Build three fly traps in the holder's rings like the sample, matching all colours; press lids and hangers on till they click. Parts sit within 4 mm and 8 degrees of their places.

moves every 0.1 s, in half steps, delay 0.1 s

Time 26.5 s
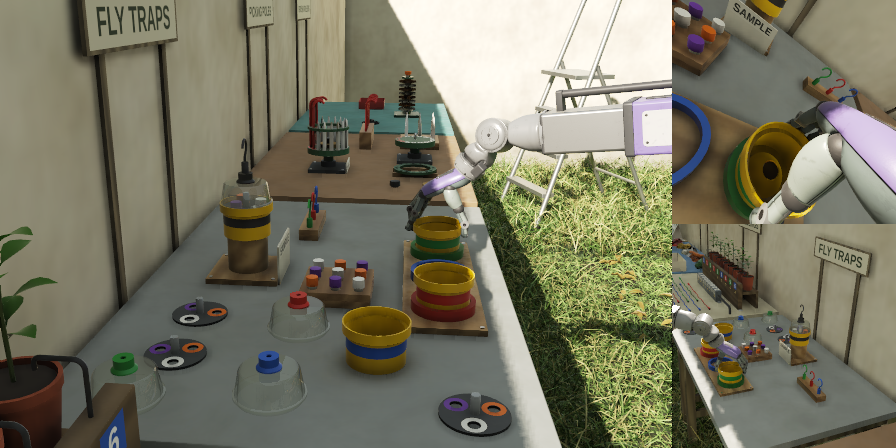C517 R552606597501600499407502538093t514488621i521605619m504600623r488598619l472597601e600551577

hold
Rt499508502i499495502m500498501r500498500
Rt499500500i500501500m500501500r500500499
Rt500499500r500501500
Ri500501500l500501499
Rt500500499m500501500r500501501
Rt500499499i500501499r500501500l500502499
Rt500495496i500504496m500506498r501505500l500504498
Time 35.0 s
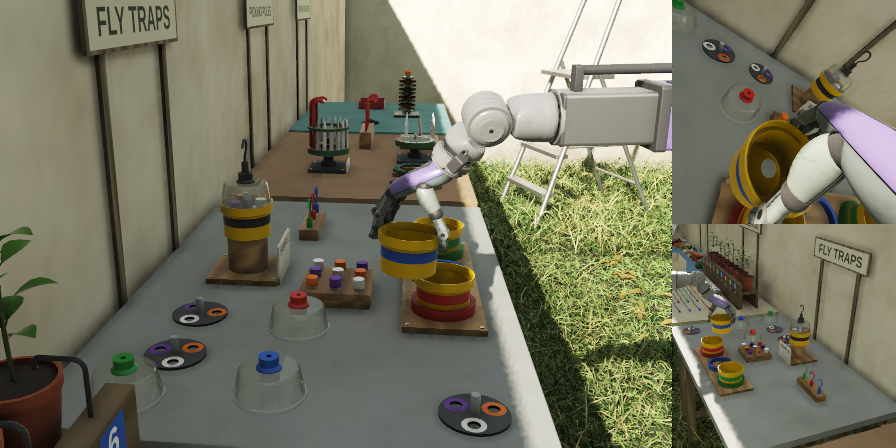C517 R530583521499600500411500546093t516488621i521604618m504600623r487597620l472596601e580533509

R557488627498508494500t497511501i500489504r501498500
R559502624498508492500
R557518625497510490500
R551536612495508491500
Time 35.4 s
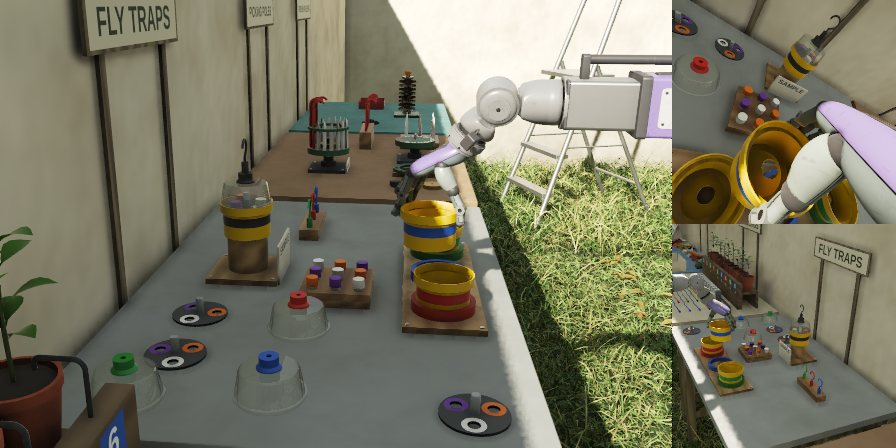C517 R543583549504600497414505551093t515488621i522606618m504600623r488596620l472596601e591531534

R542556592495506491500
R529562564497504490500
R515558535497502490500
R506538513498502492500t498511501r500497500
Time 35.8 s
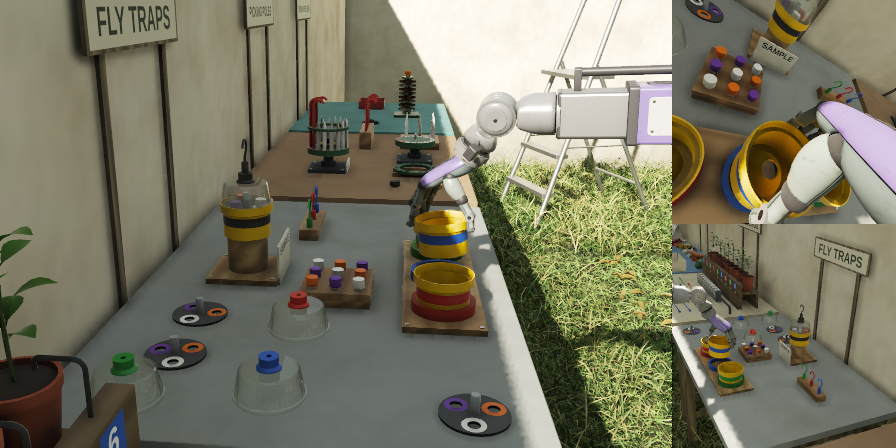C517 R549595563510599493416512553093t515488621i522606618m504600623r488596620l472596601e593539546

R503516501
hold
Rt498510501r500500501
R500498500
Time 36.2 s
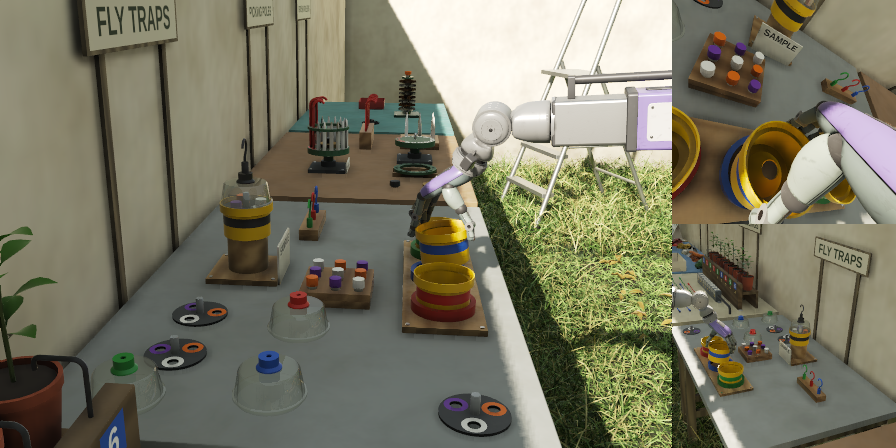C517 R549597563511599493417514554093t515488621i522605618m504600623r488596619l472596601e592541547

hold
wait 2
R501500497
hold
hold
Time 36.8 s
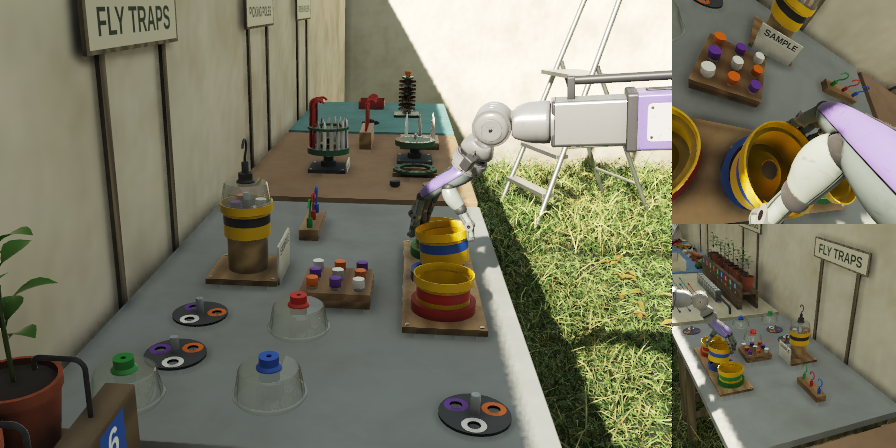C517 R549597563512599493417514554093t515488621i522605618m504600623r488597620l472596601e592541546

R501498502
hold
R501500502
R496510506496500499500
R490520509493500498500
R488520510
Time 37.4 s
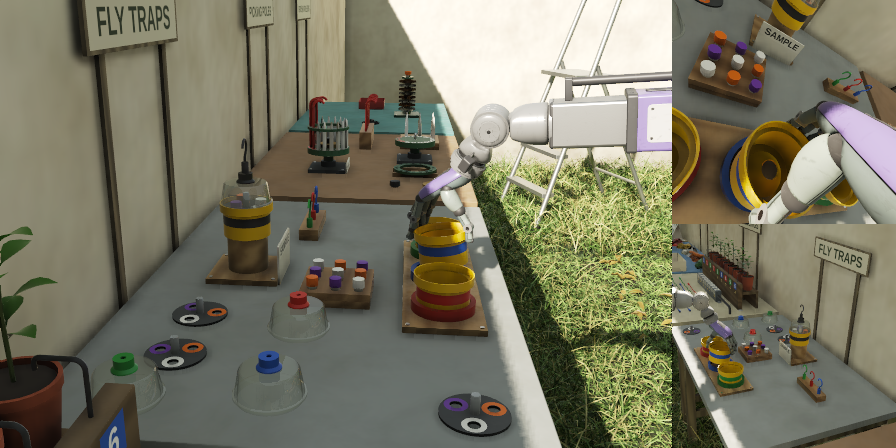C517 R548599564512599490417516553093t515488621i522605618m504600623r488597620l472596601e590543548

R490512507t499510501i499487504m501491501
R493506504501500502500
R497504503502500506500
R503506501506500511500
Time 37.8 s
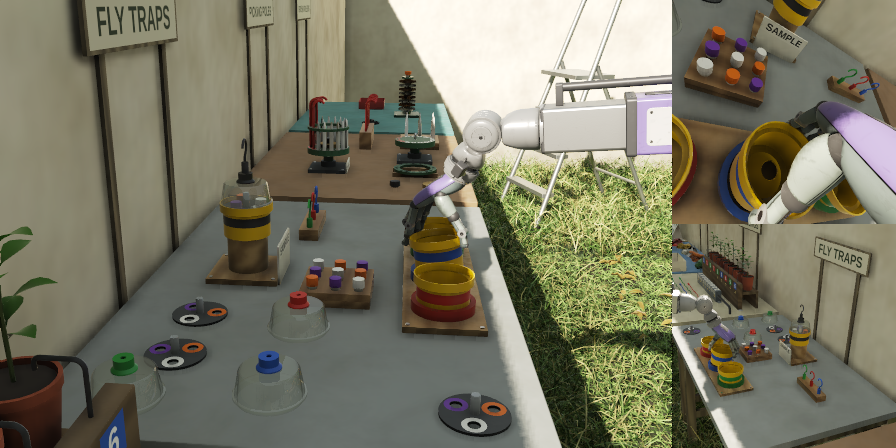C517 R546601564512599490417516553093t515487621i522604619m504599623r488596620l472596601e589544549

R508512498509500514500
R511518494511500515500t499513501m500494500r500501500
R511518494509500514500
R507514496505500509500
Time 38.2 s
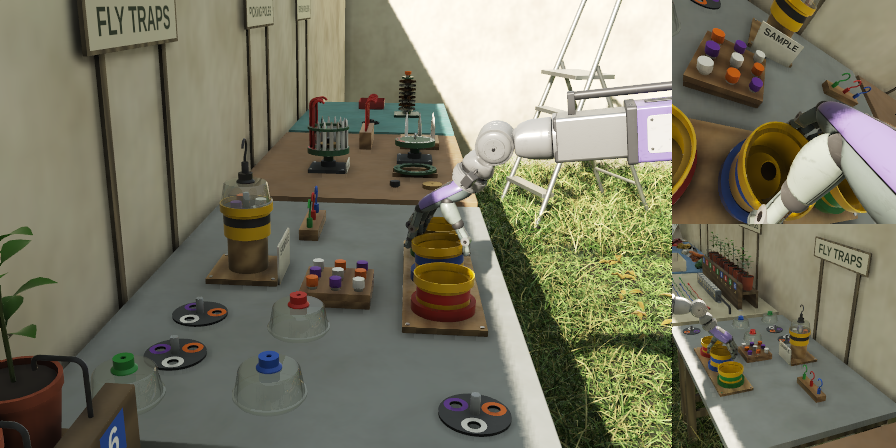C517 R548604564504600495416506554093t515486621i522604619m504598623r488596620l472596601e594548547

R503510497
R502504499501500502500
hold
hold
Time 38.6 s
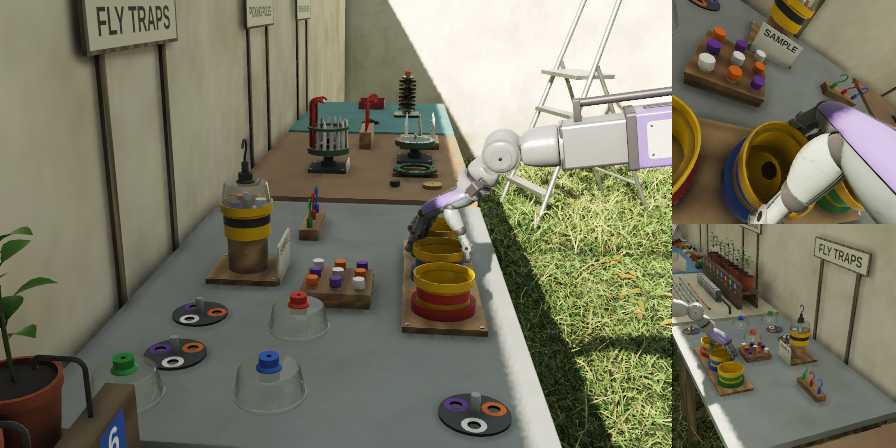C517 R548606563500600497416502554093t516487620i521605619m504599623r488597620l472596601e597551545

Rt499509501i499491502m500494500
Rt500503500i500497501m500498500
Rt500499500i500501500m500501500
Rr500501500l500501499
Rt500499499m500501500r500502500l500502499
Ri500500499m500501500r500502500
Rt499498498i500503498m500503500r500503500l500504498
Rt499494497i500507495m500509498r500509498l500509495
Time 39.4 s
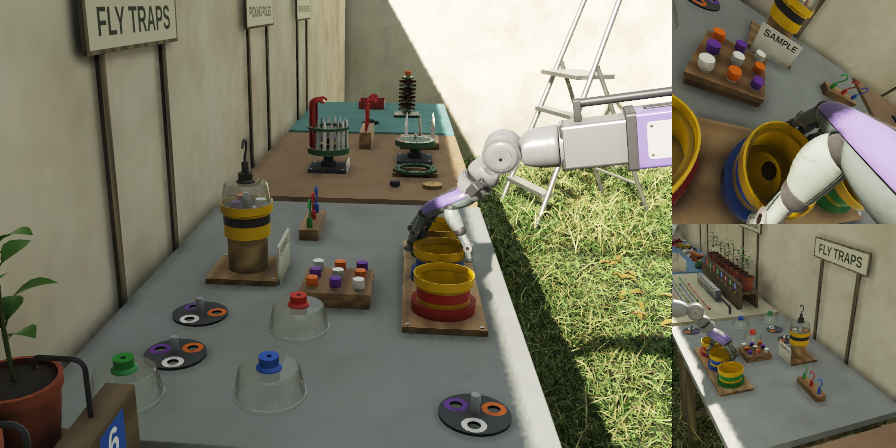C517 R548606563500600497416502554093t516484619i522607618m504600623r488599620l472598600e597551545

Rt501490495i500510492m500515493r500516493l500510493
Rt497492496i500507494m500514492r500514493l500510493
Rt500496498l500507495
Rt499499499i500501500m500504498r500505497l500505496
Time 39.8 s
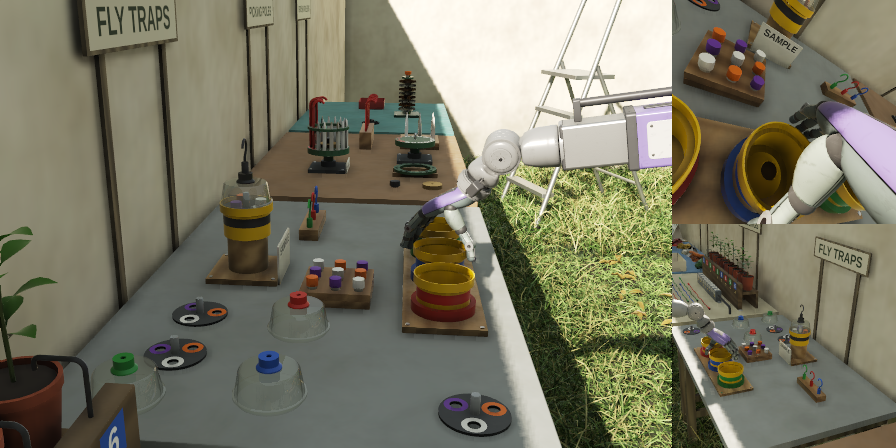C517 R548606563501600497416502554093t514477616i522616611m504615616r487614614l472609593e597551545

R502496499t501501501m500501500
R502484499503500501500t501502500
R502470499504500501500
R502462499504500501500
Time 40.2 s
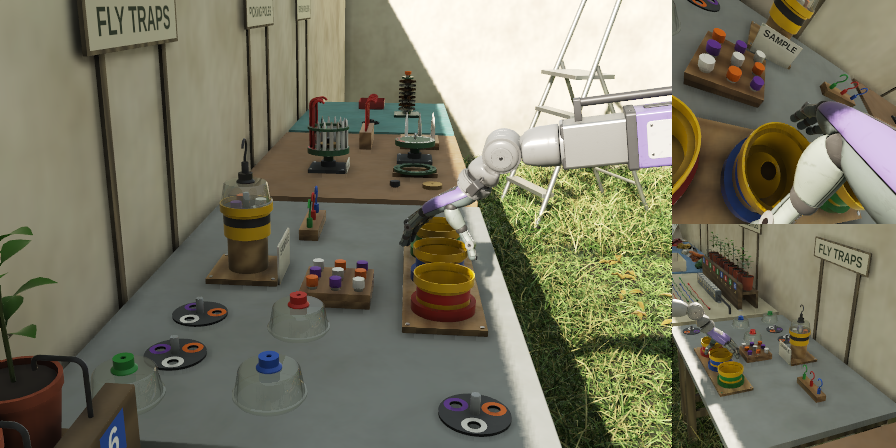C517 R548605563500600497416502554093t515477616i522617611m504618615r487618612l472613590e597550545

R500462500504500501500
R500476500t501499500
hold
hold
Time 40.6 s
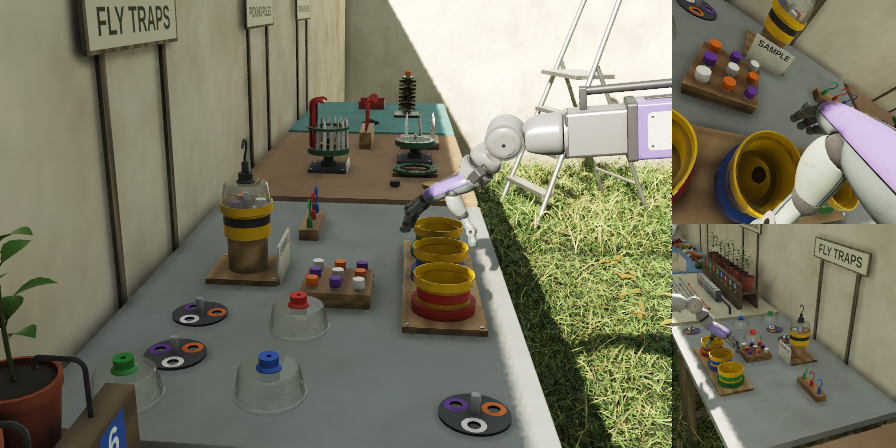C517 R548598563500600500416500554093t514478616i522616611m504617615r487618612l472613590e597545544

R503498501
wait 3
Rt500501501i499498502m500494502r500499500
Rt501505503i497494504m500469504r500482506l500496504
Rt502509505i495490506m501441495r500445501l501471514
Rt501511505i495489505m502431474r502425480l506437505
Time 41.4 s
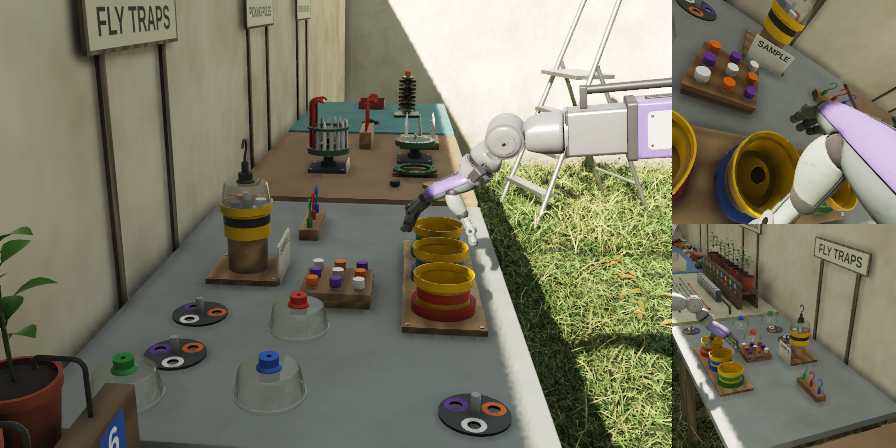C517 R548598563500600500416500554093t515480617i520613614m504599619r487608616l472610592e597545544

Rt501508504r503437465l509430482
Rm501478480r504465465l509450472
Rm501494492r502488481
Rt499501500m501496493r501496493
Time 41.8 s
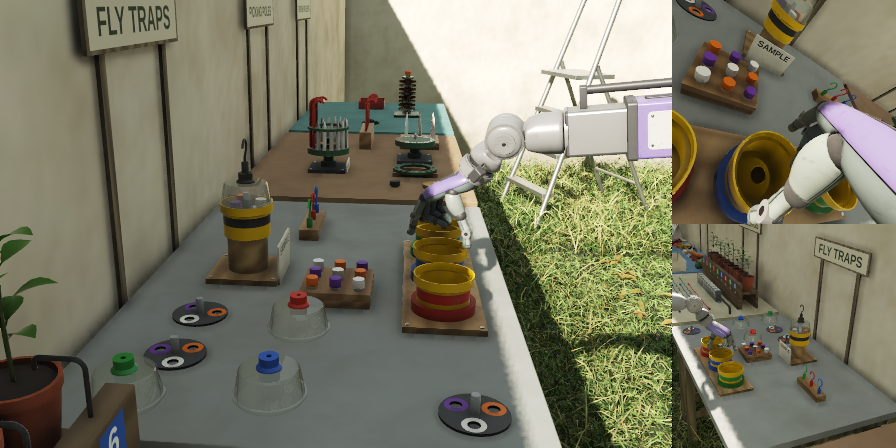C517 R548598563500600500416500554068t516489622i516604618m506541594r490535587l479539585e597545544

R501498497t498502500i500498501r500499497l502498492
R500490481500504500500t499506500i500495502
R499482458500508500500t499508500i499493503
R499480425500514500500t500510500i500491503r500500499
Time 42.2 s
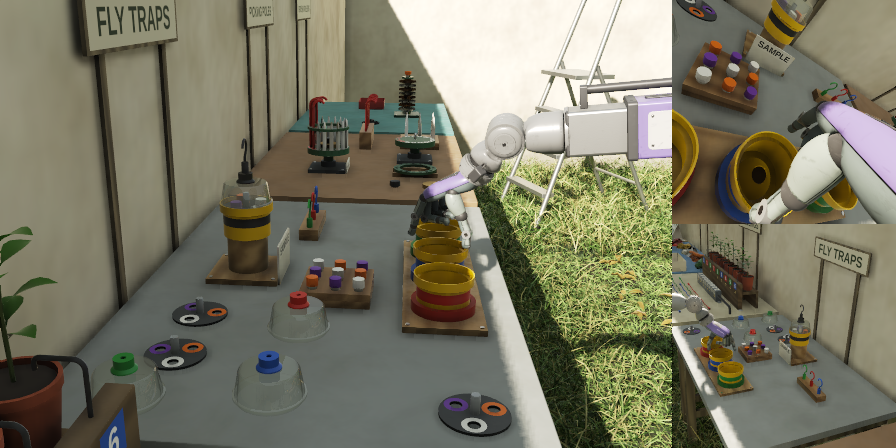C517 R548598562500600500416500555062t515492622i516602619m507537587r491531579l481533573e597544542

R499486398500518500500t500510500i500492502
R498490377500520500500t500510500i500492502
R498494368500522500500t500510500i500491502
R498496362500524500500t500509499i500490501
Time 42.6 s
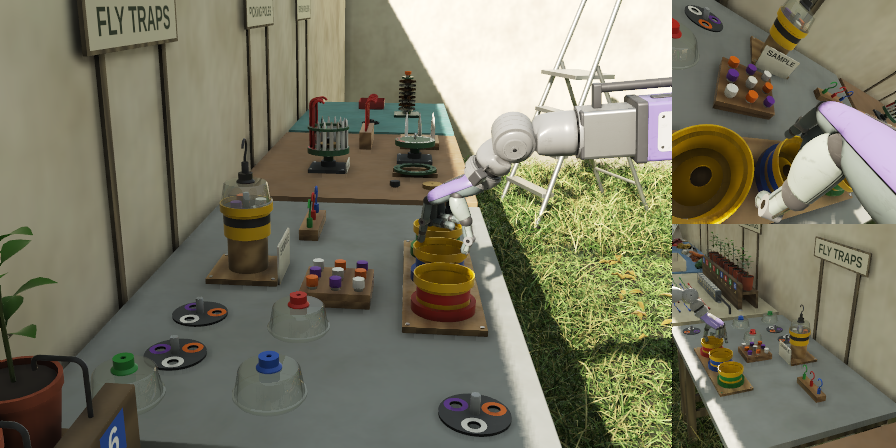C517 R547595540500600501425500566043t515506622i515590622m507537587r491532578l481533571e595542518

R498500364498524501500t500507500i500489501
R498502362498524501500t500506500i500489500l501500500
R498506364497524499500t500505500i500489500
R498508364497524499500t500505500i500492500
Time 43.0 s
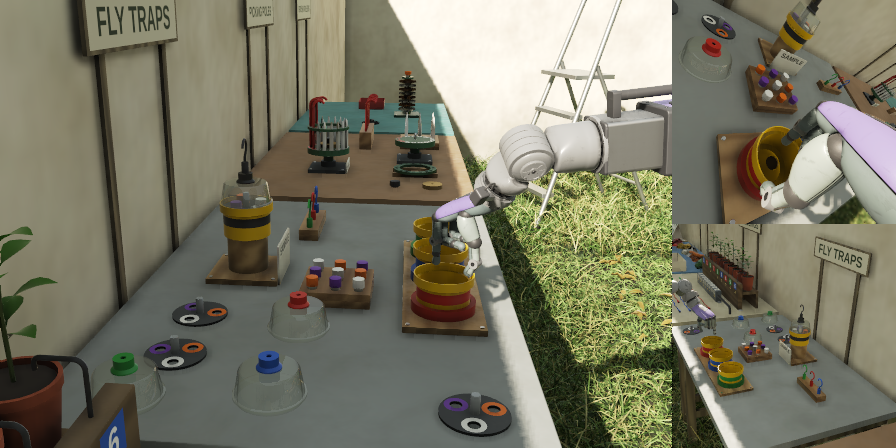C517 R547595512500600501437499578027t515514622i515577623m507537587r491532578l481533571e592543492

R498510364498524501500t500506500i500495500
R498512364500524500500t500507500i500495500
R496514363499524498500t500507500
R497518365497522499500t500503500
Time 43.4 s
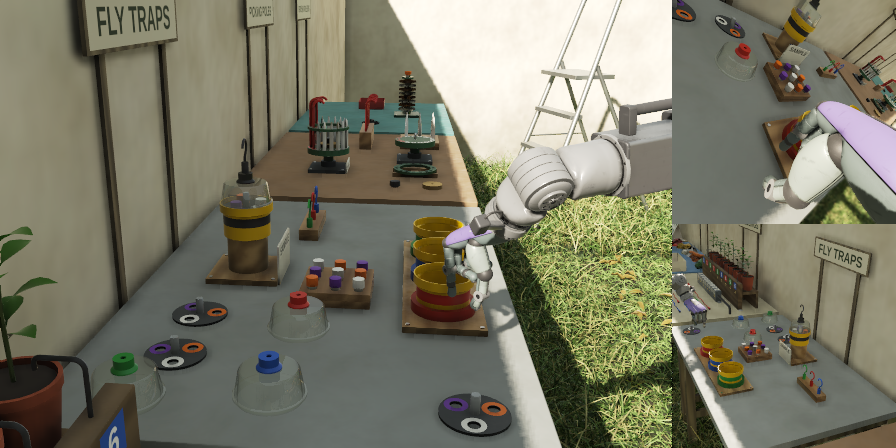C517 R546598484499600501451498587016t515522622i515569623m507537587r491532578l482533571e586545466

R498522368497522499500t500504500
R500528380497522499500t500503499i500496500
R498532396497518499500t501509497i501491498m500499497r500499497l501499498
R499534425497512499500t500502500i500501500m499500500r500500499l501500500
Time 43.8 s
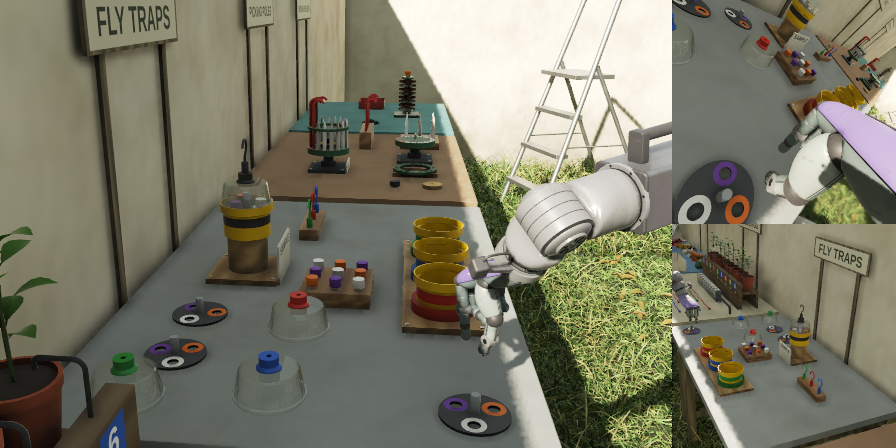C517 R546603458500600501465499594010t515526622i516566623m507537587r491532578l482533571e581550442

R499532456498508501500
R501520485i499506501m500500501r500500501
R501508497l500500501
hold
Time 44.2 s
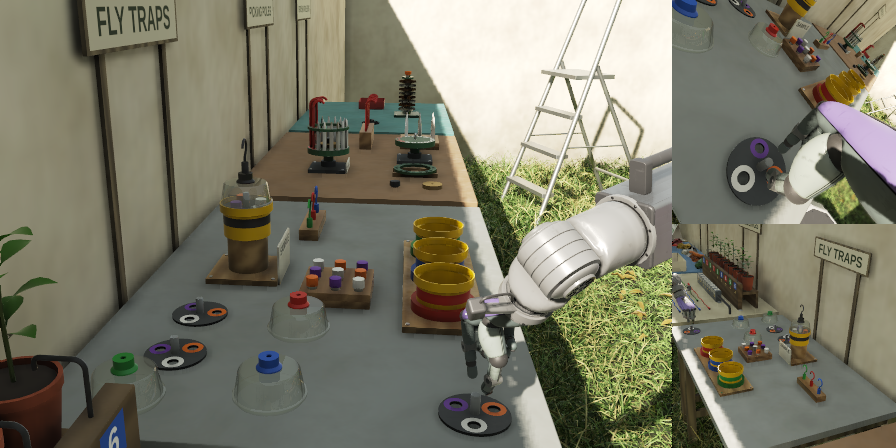C517 R546608449499600501470499595009t515528622i515567623m506536587r491531578l482532570e579554436

hold
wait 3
R503496503
hold
hold
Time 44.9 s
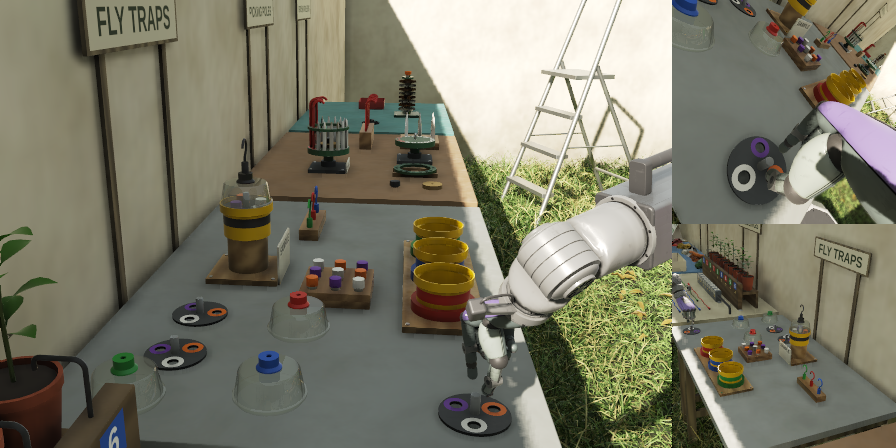C517 R546608450500600500470500595009t515527622i515568623m506536586r491531578l481532571e579554437

hold
R498508501499500498500
R496518501
R499528503
R501532502
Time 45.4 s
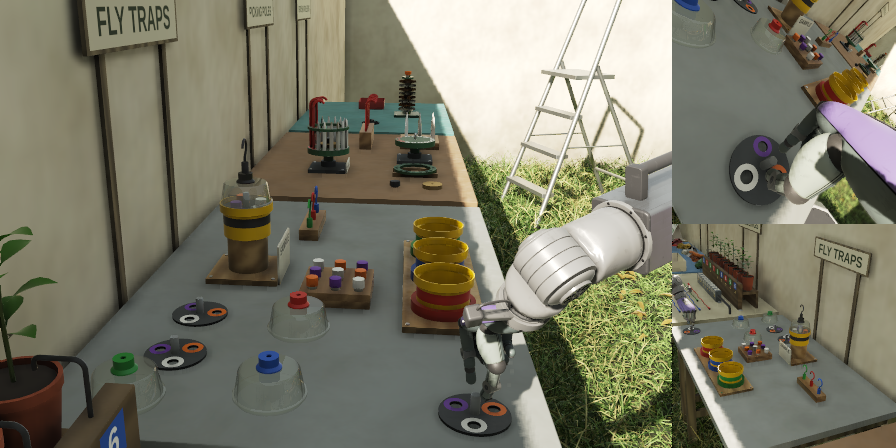C517 R545611450500600500470500595009t515527622i515568623m506536586r491531578l481532571e579555437

R503530501
R503524501
R501512502
hold
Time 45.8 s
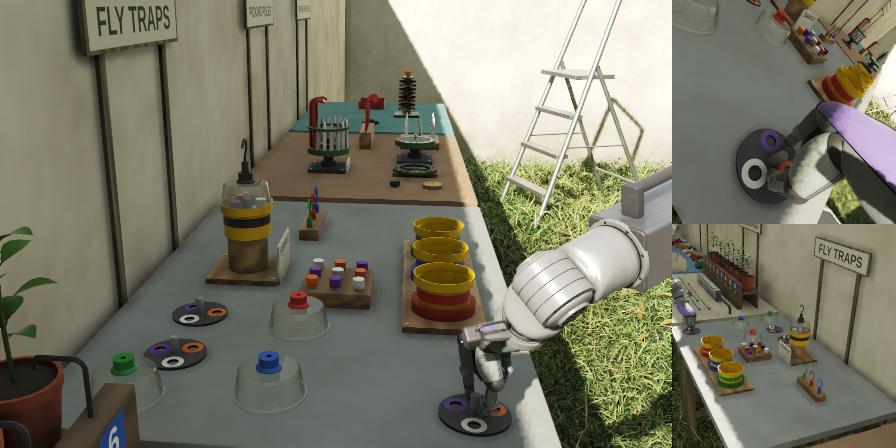C517 R545617450500600500470500595009t515527622i515568623m506536586r491531578l481532571e578561437

hold
R503498501
hold
Rt500505500i501496500
Rt500506500i501494499
Rt500506500
Rt500505500
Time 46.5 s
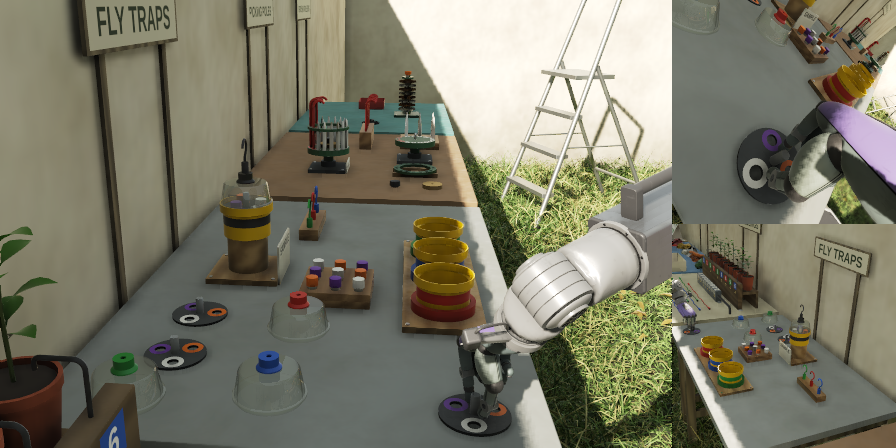C517 R545617450500600500470500595003t516532622i516563622m506536586r491531578l481532571e578561437

Rt499504500i499501501
Rt499504500i499503501
Rt500505500i500502501
Rt500505500i500498500
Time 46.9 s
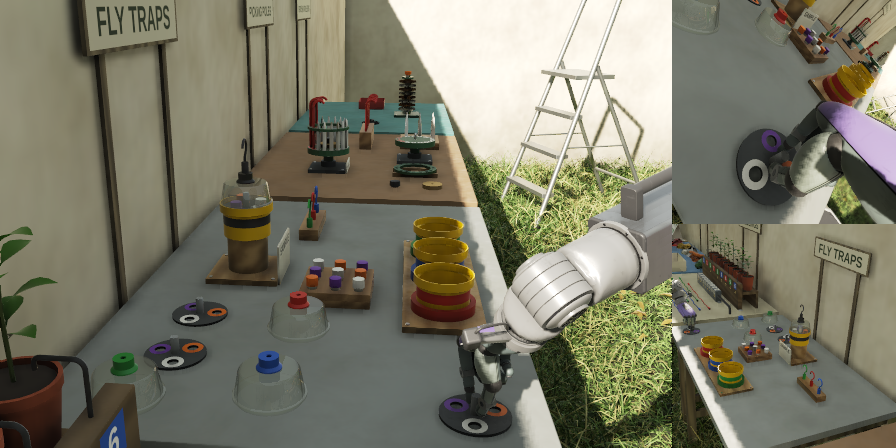C517 R545617450500600500470500595000t515536622i516564622m506536586r491531578l481532571e578561437

Rt500505499i501496499
Rt500501499i500499500
Rt501508497i501493499m500499499r500500498l501500499
Rt502514494i502487497m500498496r500499496l502499496
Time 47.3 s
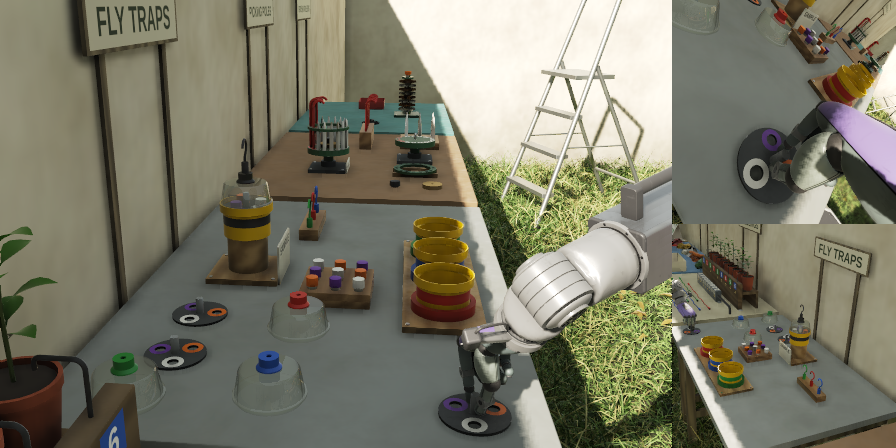C517 R545617450500600500470500595000t515538623i516564622m506536587r491531578l481532571e578561437

Rt502519492i503481495
Rm500498496r500499496l502499496
R502486506t502519492m500498496r500499496l502500496
R502468512500496500500m500498496r500499496l501499496
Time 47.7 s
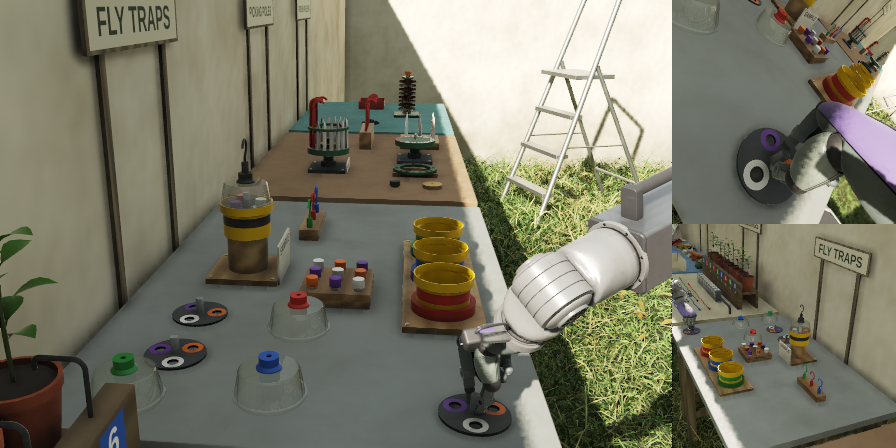C517 R545617450500600500470500595000t515539622i517561622m506535584r492530575l483531566e578561437

R504448532500490500500m500498496r500499496l501499496
R506436563500480500500m501499496r500499496l501499496
R507434594500470500500m501499496r500499496
R508442615500464500500i502485495m500499496r500499496
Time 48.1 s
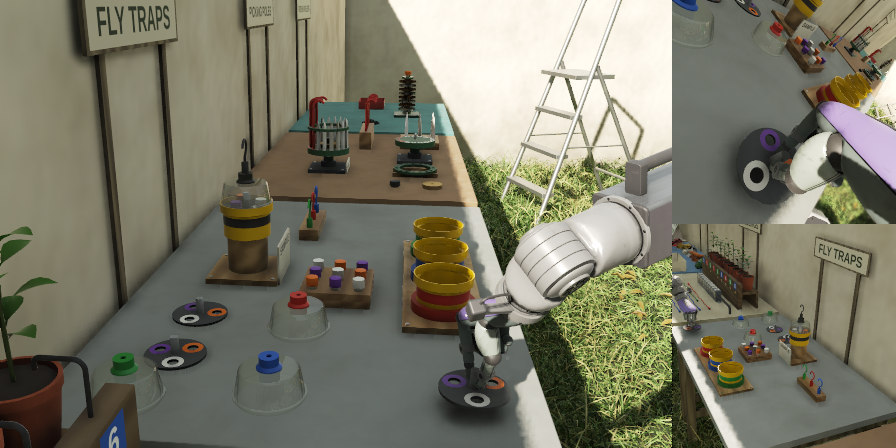C517 R546607458501600500461500592000t515539622i517561622m507534581r492529570l484530561e583551449

R509452627501460502500m500499496r500499496l500501498
R510460631499458503500t503520491i502484495m500499496r500500496
R511466633501458502500
R510472635501458502500m500499496r500500497l500501499
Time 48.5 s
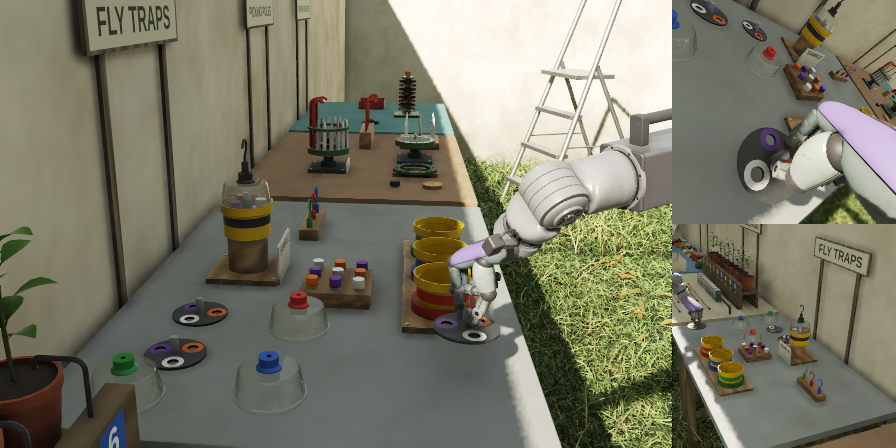C517 R547597484501600499436501577000t515540622i516562622m507534577r492528566l483530558e593543476

R510476635501456502500
R510478635501456502500t503518492i503482495m500499496r500500497
R510480635501456502500m500499496
R510484637500456500500
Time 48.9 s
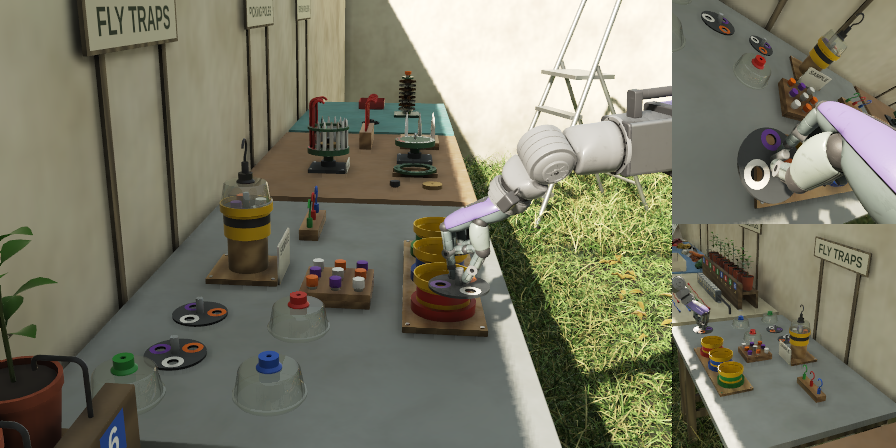C517 R549593507500600499418501558000t515540622i516562622m507533574r492528565l483531556e598540497

R511486639502456499500
R510488637503456501500
R510488637501456502500
R510490637501456502500
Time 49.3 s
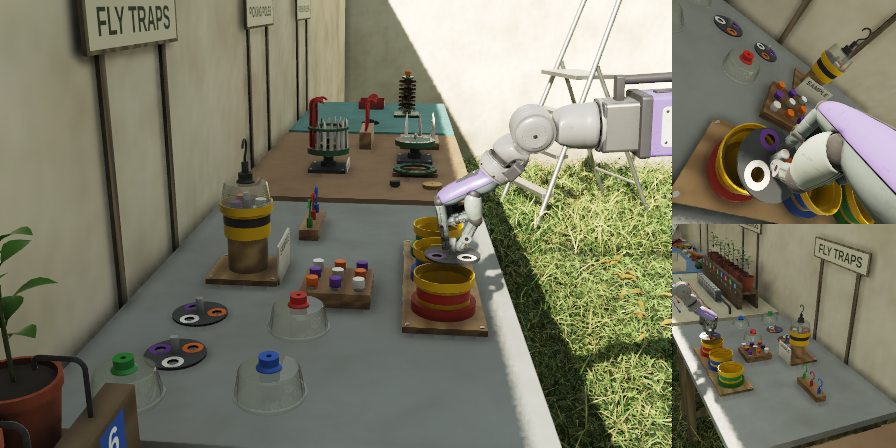C517 R551590538500600499404501526000t515540622i517562622m507532571r492528564l483531556e603538534

R508492638502456499500
R508494638504456494500
R507498634504456492500
R508500636503456491500
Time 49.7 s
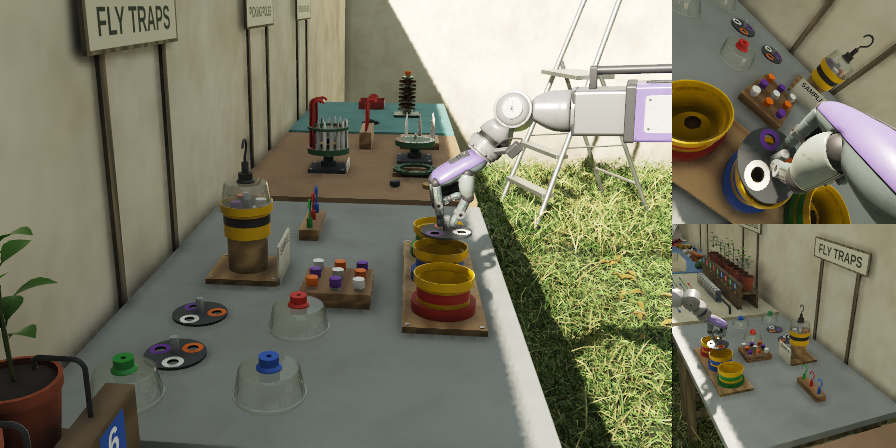C517 R552589563502600500400502500000t515540622i517562622m507532571r492528564l483531556e602537556

R508504630503458489500
R507506622503460489500
R506512597503468489500
R504516566503478491500
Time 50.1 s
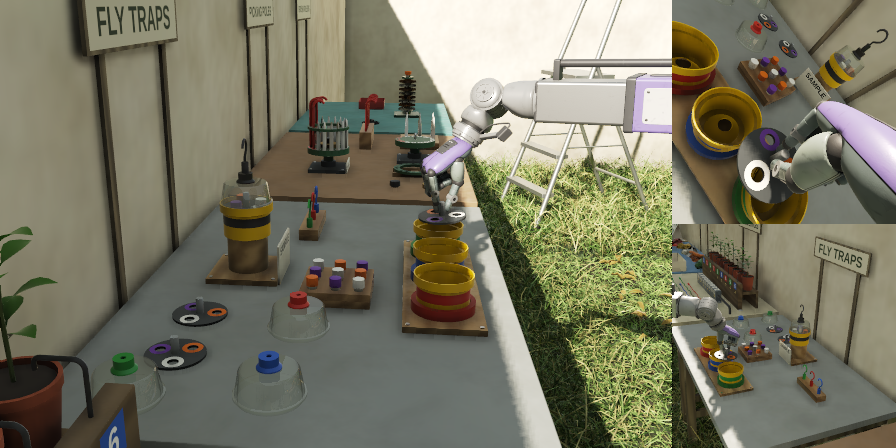C517 R554590592509600503406509468000t515540622i517562622m507532571r492528564l483531556e594537590

R503514535502488493500
R502508514
R503502503501498497500
R502498499t504518492m500500499
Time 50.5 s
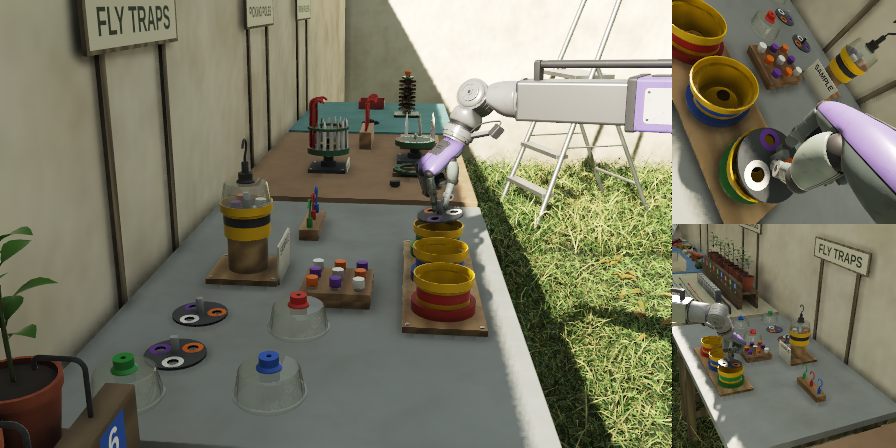C517 R555593599512599505409513461000t515540622i517562622m507532571r492528564l483531556e592538595

hold
hold
hold
R501498497
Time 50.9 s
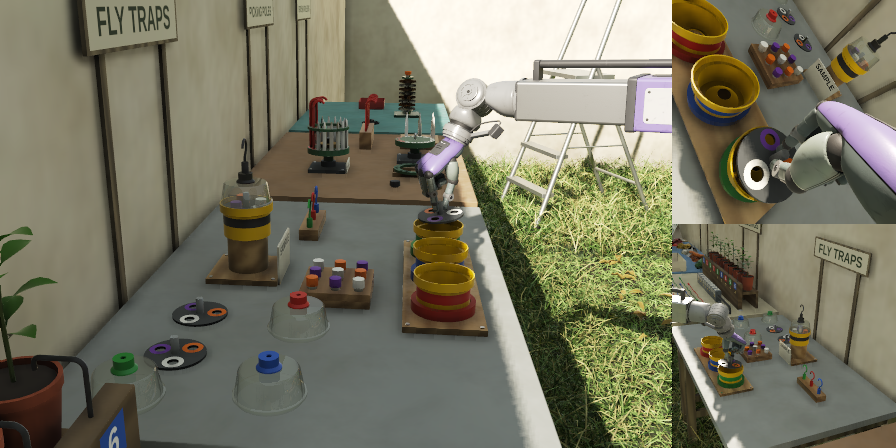C517 R555593599513599506409514461000t516540622i517562622m507532570r492528564l483531556e592538595

R501500497
R501500497
hold
hold
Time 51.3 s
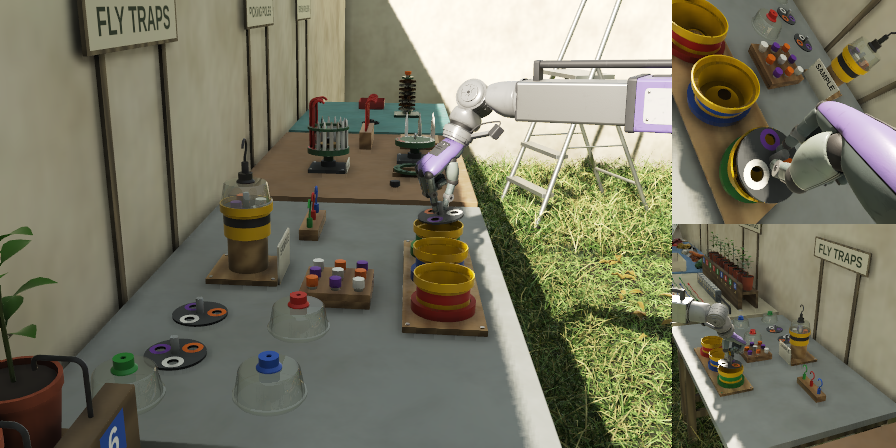C517 R555593598513599506409514461000t516540622i517562622m507532570r492528564l483531556e592538595

R502506499503510501500
R502516499505518503500
R499516498505514503500
R497512497503506501500
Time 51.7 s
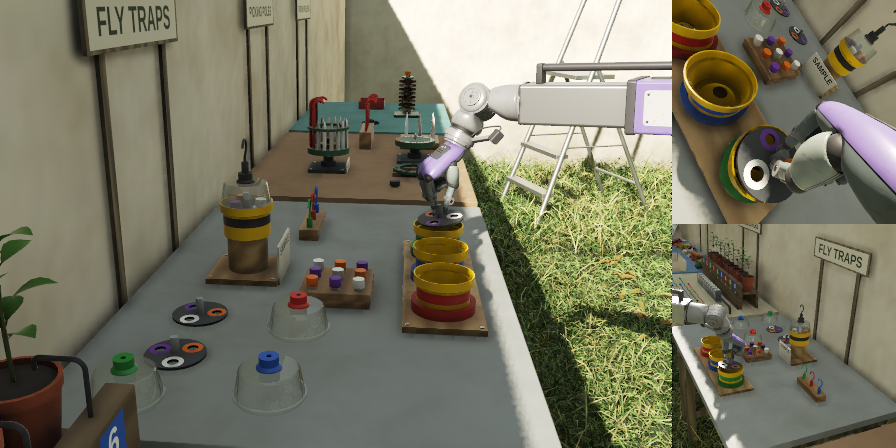C517 R554596598512599507406514468000t516540622i517562622m507532570r492528564l483531556e593540592

R495506497499502503500
R497504497497500505500
R502508499495500512500
R506512500495500516500
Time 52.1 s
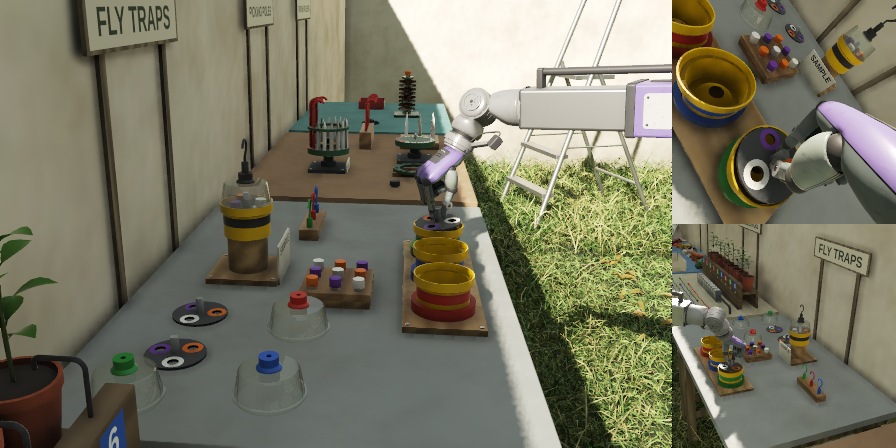C517 R553598598509599505406510469000t516540622i517562622m507532570r492528564l483531556e594542592

R508516504493500517500
R506516504494500513500
R503508503496500508500
hold
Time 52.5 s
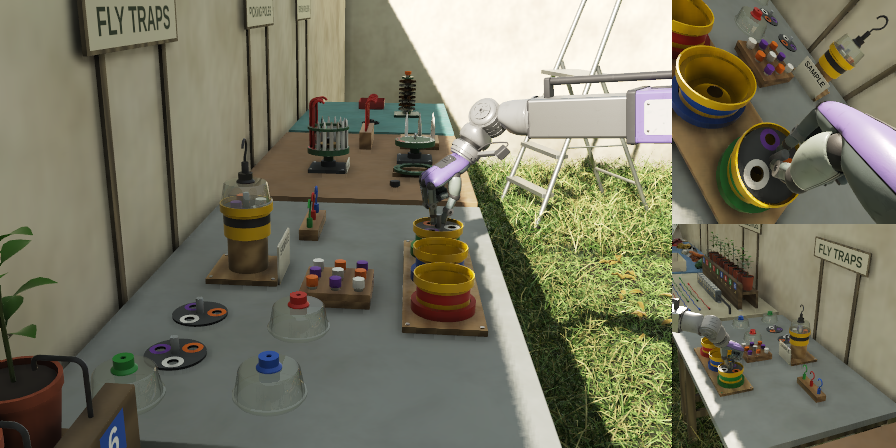C517 R554601598500600501405501469000t516540622i517562622m507532570r492528564l483531556e598547594

hold
Rt504514494i501487496
Rt501505498i500495499r500500499
Rt499500500i500501500r500500501
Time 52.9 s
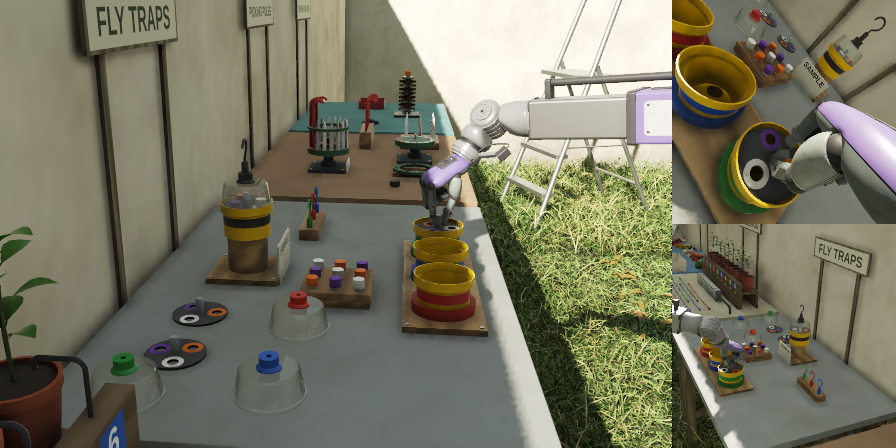C517 R554601599500600501405500469000t517540622i517562622m507532570r492528564l483531556e599547594

Rt499499500r499500500
Rr500500499
Rt500499500i500501500r500500499
Rt500497499i500503500
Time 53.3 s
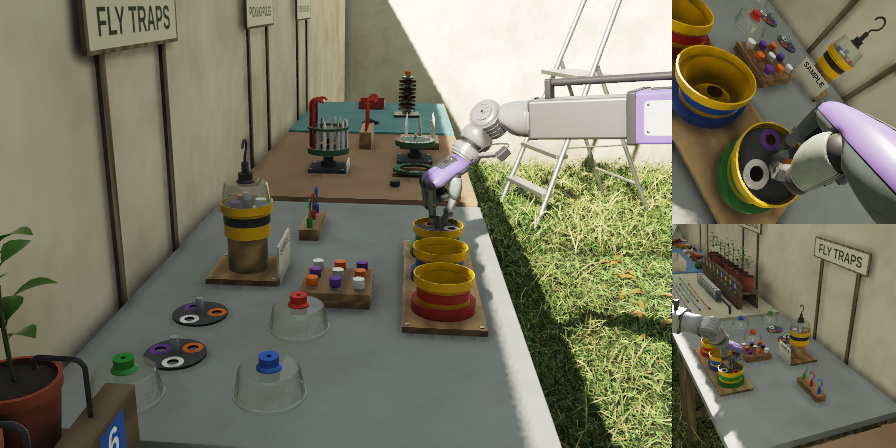C517 R554601599500600501405500469000t516538622i517564623m507532570r492528564l483531556e599547594

R502494499t500491499i499507500m500500504r500500503l500499504
R502482499t500490499m500501507l499500505
R502466499t500492500i499503500m500500509r499502508l500499508
R502456499497500499500i499499500m500503509r499501506l500501508
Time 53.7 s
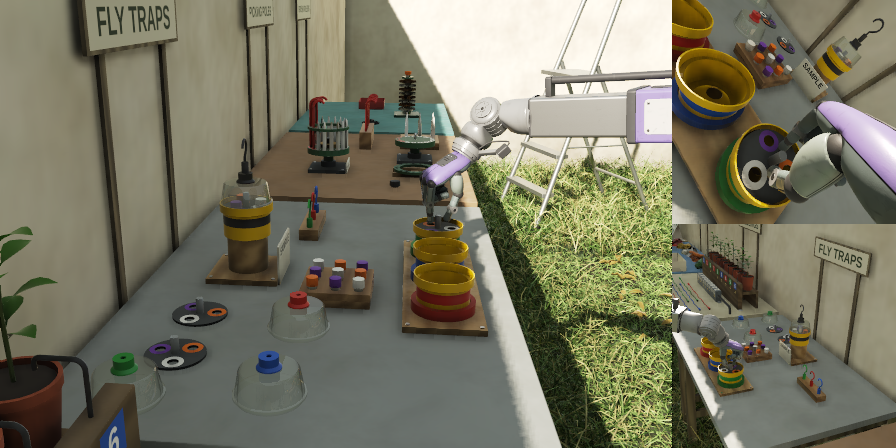C517 R554599598500600501405500469007t515530621i516570623m507533575r492528568l482531560e599546594

R500456500i499497500l500501504
R500472500m500503506r500501503l500501503
Rm500501503r500501503l500501502
Rm500501503r500501503
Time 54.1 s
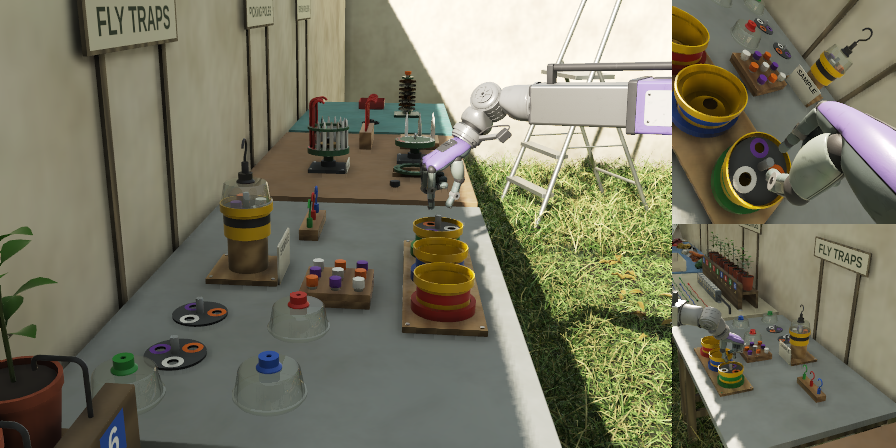C517 R554592598500600500405500469009t515527622i515568623m507535584r492530575l482532567e599540595

Rm500501502r500501503l500501502
Rl500501504
B502502500
B509507500
B518514500
